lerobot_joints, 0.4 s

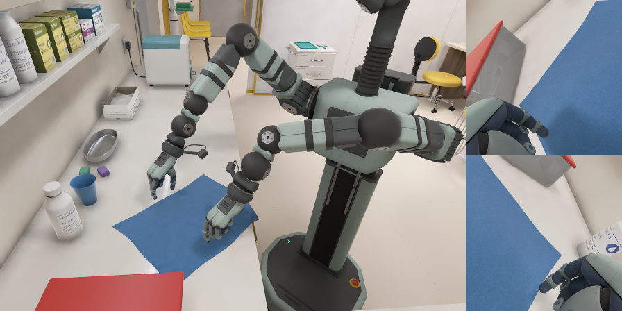R joints 142 20 -9 100 -3 -2 -20, 574 -342 41, 1 0 -100, 100 -4 1, 32, tips 12 8 105, 13 70 105, 5 37 62, -9 34 56. L joints 114 -16 59 64 54 -2 -13, 580 -119 38, -1 -3 -100, -99 15 0, 33, tips 13 -8 104, 12 -71 105, 5 -37 62, -9 -34 56. Torso joints 701. Camera 942 208 610, -65 -52 -56, -64 76 4
{"right_j1.pos": 141.6, "right_j2.pos": 20.0, "right_j3.pos": -8.7, "right_j4.pos": 99.9, "right_j5.pos": -2.7, "right_j6.pos": -2.4, "right_j7.pos": -19.6, "right_grip.pos": 40, "right_thumb_x.pos": 12.5, "right_thumb_y.pos": 8.5, "right_thumb_z.pos": 104.6, "right_index_x.pos": 13.0, "right_index_y.pos": 70.3, "right_index_z.pos": 105.5, "right_middle_x.pos": 5.0, "right_middle_y.pos": 36.6, "right_middle_z.pos": 62.4, "right_ring_x.pos": -8.5, "right_ring_y.pos": 33.9, "right_ring_z.pos": 55.7, "left_j1.pos": 114.4, "left_j2.pos": -15.7, "left_j3.pos": 58.7, "left_j4.pos": 63.8, "left_j5.pos": 53.6, "left_j6.pos": -1.9, "left_j7.pos": -12.6, "left_grip.pos": 41, "left_thumb_x.pos": 12.9, "left_thumb_y.pos": -8.2, "left_thumb_z.pos": 104.5, "left_index_x.pos": 12.4, "left_index_y.pos": -70.6, "left_index_z.pos": 105.2, "left_middle_x.pos": 5.1, "left_middle_y.pos": -36.5, "left_middle_z.pos": 62.3, "left_ring_x.pos": -8.6, "left_ring_y.pos": -33.8, "left_ring_z.pos": 55.7, "t1.pos": 700.5}

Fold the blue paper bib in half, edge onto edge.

{"right_j1.pos": 138.6, "right_j2.pos": 19.9, "right_j3.pos": -7.8, "right_j4.pos": 101.3, "right_j5.pos": -2.6, "right_j6.pos": 1.8, "right_j7.pos": -18.9, "right_grip.pos": 40, "right_thumb_x.pos": 12.6, "right_thumb_y.pos": 8.3, "right_thumb_z.pos": 104.5, "right_index_x.pos": 13.0, "right_index_y.pos": 70.7, "right_index_z.pos": 105.1, "right_middle_x.pos": 5.0, "right_middle_y.pos": 36.3, "right_middle_z.pos": 62.6, "right_ring_x.pos": -8.5, "right_ring_y.pos": 33.2, "right_ring_z.pos": 55.6, "left_j1.pos": 112.3, "left_j2.pos": -16.1, "left_j3.pos": 57.4, "left_j4.pos": 64.4, "left_j5.pos": 53.7, "left_j6.pos": 0.6, "left_j7.pos": -10.4, "left_grip.pos": 41, "left_thumb_x.pos": 12.9, "left_thumb_y.pos": -8.0, "left_thumb_z.pos": 104.5, "left_index_x.pos": 12.1, "left_index_y.pos": -70.7, "left_index_z.pos": 105.1, "left_middle_x.pos": 5.1, "left_middle_y.pos": -36.6, "left_middle_z.pos": 62.8, "left_ring_x.pos": -8.6, "left_ring_y.pos": -34.4, "left_ring_z.pos": 55.8, "t1.pos": 700.6}
